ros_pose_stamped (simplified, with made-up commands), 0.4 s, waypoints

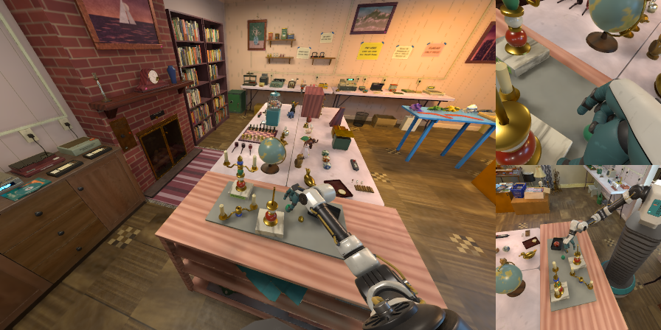R 515 -428 923, 15 38 -91, 93 -37 0, 41, tips 15 9 124, 15 85 126, 7 43 74, -10 40 66, -21 39 60. Base. Camera 72 -40 1556, 75 -31 -58, -38 -93 0
pose: {position: {x: 0.5151, y: -0.4279, z: 0.9234}, orientation: {x: -0.809, y: -0.548, z: -0.174, w: 0.120}}
gripper: {position: 0.0405}
thumb: {thumb_x: 0.0149, thumb_y: 0.0089, thumb_z: 0.1245}
index: {index_x: 0.0149, index_y: 0.0853, index_z: 0.1258}
middle: {middle_x: 0.0065, middle_y: 0.0435, middle_z: 0.0741}
ring: {ring_x: -0.0099, ring_y: 0.0402, ring_z: 0.0660}
little: {little_x: -0.0211, little_y: 0.0387, little_z: 0.0599}
base: {forward: 0.0000, left: 0.0000, turn_left: 0.000}

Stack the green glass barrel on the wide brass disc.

pose: {position: {x: 0.5433, y: -0.4917, z: 0.8698}, orientation: {x: -0.828, y: -0.521, z: -0.174, w: 0.113}}
gripper: {position: 0.0335}
thumb: {thumb_x: 0.0154, thumb_y: 0.0158, thumb_z: 0.1240}
index: {index_x: 0.0154, index_y: 0.0784, index_z: 0.1253}
middle: {middle_x: 0.0065, middle_y: 0.0435, middle_z: 0.0732}
ring: {ring_x: -0.0099, ring_y: 0.0408, ring_z: 0.0654}
little: {little_x: -0.0212, little_y: 0.0392, little_z: 0.0592}
